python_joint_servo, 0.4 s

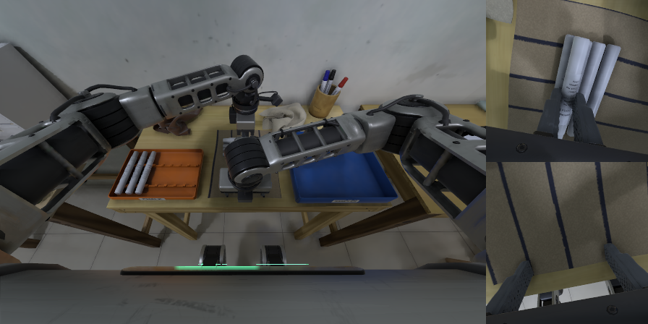R joints 71 16 -98 121 58 -92 107, 296 -6 17, 17 0 -99, -1 -100 0, 90. L joints 71 8 -79 76 -110 93 -26, 471 -8 42, 0 0 -100, -100 1 0, 16. Torso joints 330. Base. Head 0 56. Camera 111 0 440, 56 0 -83, 0 -100 0
right.servo_j([1.242, 0.282, -1.704, 2.118, 1.019, -1.600, 1.869])
right.gripper.move(0.090)
left.servo_j([1.240, 0.142, -1.370, 1.320, -1.926, 1.631, -0.447])
left.gripper.move(0.016)
torso.move(0.330)
base.move(0.000, 0.000, 0.000)
head.move(-0.001, 0.980)

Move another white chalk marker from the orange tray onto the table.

left.servo_j([1.235, 0.143, -1.373, 1.318, -1.930, 1.623, -0.450])
left.gripper.move(0.012)
head.move(-0.003, 0.978)
